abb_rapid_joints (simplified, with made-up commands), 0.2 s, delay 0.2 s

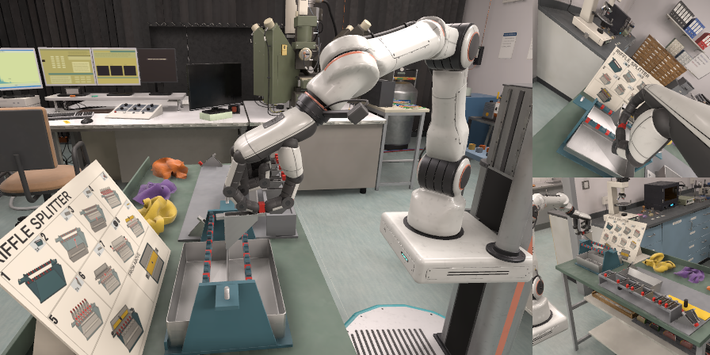R joints -40 11 90 -47 59 35, 600 363 233, 6 -1 -100, 100 6 6, 0, tips 25 52 154, 27 80 156, 9 64 89, -14 61 79, -31 59 72. Torso joints 415. Base. Camera 610 928 509, -3 -94 -35, -100 3 1
MoveAbsJ [-40.5,11.0,89.6,-46.9,58.5,34.8], v10, fine, tool0;
g_MoveTo 0.0;
Set_thumb [24.5,51.7,154.0];
Set_index [26.7,79.5,156.5];
Set_middle [8.9,63.8,88.7];
Set_ring [-14.0,60.8,79.3];
Set_little [-31.0,59.2,72.1];
Set_torso [414.6];
Set_base [0.0,0.0,0.0];

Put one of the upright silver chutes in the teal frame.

MoveAbsJ [-44.3,19.7,79.5,-49.9,60.6,38.2], v300, fine, tool0;
Set_thumb [25.6,59.9,150.2];
Set_index [27.9,71.4,152.4];
Set_middle [8.9,63.9,88.7];
Set_ring [-14.2,61.1,78.7];
Set_little [-30.5,59.2,72.3];
Set_base [0.0,-0.1,0.0];
